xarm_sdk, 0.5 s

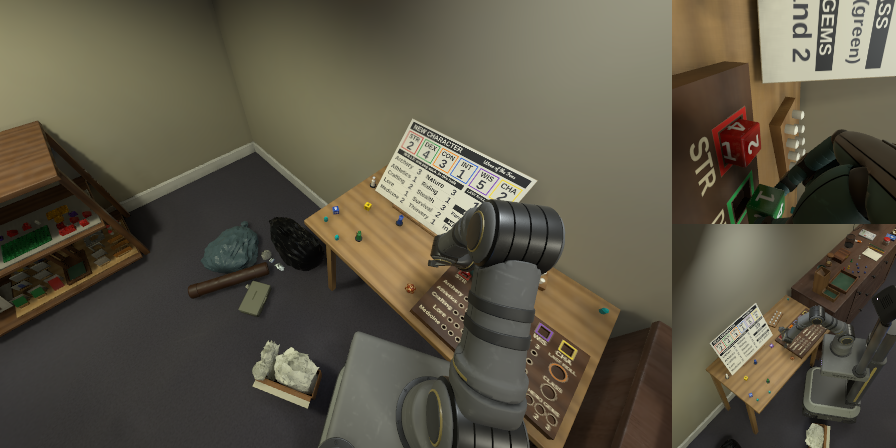R 443 -136 801, -35 -62 -70, 87 -50 0, 9, tips 13 23 104, 13 53 105, 6 37 53. Base. Camera 11 182 1483, 58 19 -80, 31 -95 0
arm.set_servo_cartesian([443.1, -136.4, 800.6, -179.9, 45.2, 60.3])
arm.set_gripper_position(98)
arm.move_thumb(13.1, 23.2, 104.3)
arm.move_index(13.5, 52.8, 105.1)
arm.move_middle(5.8, 37.4, 53.4)
base.move(0.0, 0.0, 0.0)

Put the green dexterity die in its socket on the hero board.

arm.set_servo_cartesian([442.1, -138.2, 793.9, -180.4, 44.0, 60.0])
arm.set_gripper_position(0)
arm.move_thumb(14.0, 34.6, 101.3)
arm.move_index(14.8, 43.0, 101.9)
arm.move_middle(5.8, 36.9, 54.0)
